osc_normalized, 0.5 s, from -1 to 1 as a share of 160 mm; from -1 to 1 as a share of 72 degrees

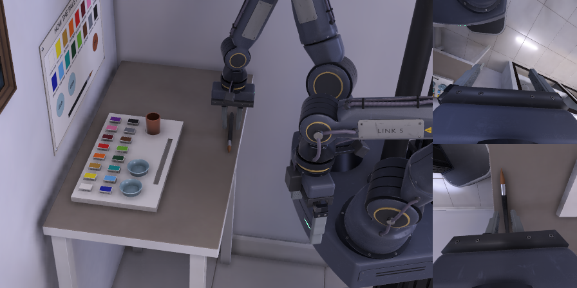R 263 -359 36, 0 1 -100, 97 -26 0, 25. L 260 241 270, 0 0 -100, 0 100 0, 110. Base. Camera 643 1154 1209, -17 -76 -62, -98 20 3

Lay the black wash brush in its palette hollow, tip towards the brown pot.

[0.008, -0.001, -0.120, 0.000, 0.000, 0.000, 0.55, 0.001, 0.000, 0.000, 0.000, 0.000, 0.000, -1.00, 0.000, 0.000, 0.000]
